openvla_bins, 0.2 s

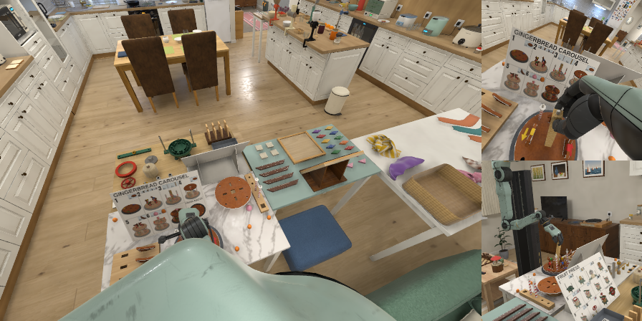R -243 302 802, -23 73 64, -23 -68 69, 17, tips 20 37 149, 31 74 150, 7 72 150, -14 51 67. Base. Head 54 50. Camera 1038, 0 -64 -77

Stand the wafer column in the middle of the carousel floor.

128 127 128 131 135 133 5 128 128 128 128 128 128 128 128 128 128 128 128 128 128 128 128 128
